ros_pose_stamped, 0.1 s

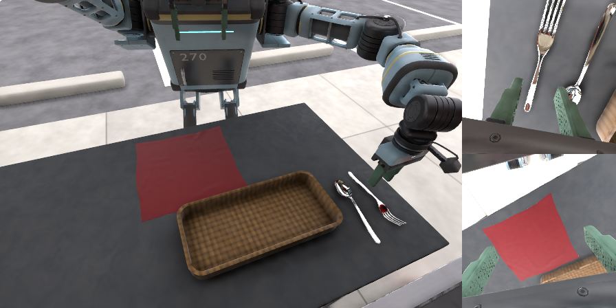R 299 -16 327, 0 0 -100, 0 100 0, 110. L 622 434 76, 0 0 -100, 26 -96 1, 42. Base. Camera 960 -2 552, -69 8 -72, 9 100 2
right_pose: {position: {x: 0.2986, y: -0.0160, z: 0.3272}, orientation: {x: 0.000, y: 1.000, z: 0.000, w: 0.000}}
right_gripper: {position: 0.1100}
left_pose: {position: {x: 0.6221, y: 0.4344, z: 0.0762}, orientation: {x: 0.991, y: 0.133, z: 0.001, w: 0.002}}
left_gripper: {position: 0.0416}
base: {forward: 0.0000, left: 0.0000, turn_left: 0.000}

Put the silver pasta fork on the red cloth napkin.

left_pose: {position: {x: 0.6258, y: 0.4362, z: 0.0502}, orientation: {x: 0.992, y: 0.128, z: 0.001, w: 0.002}}
left_gripper: {position: 0.0309}
base: {forward: -0.0001, left: -0.0001, turn_left: 0.000}
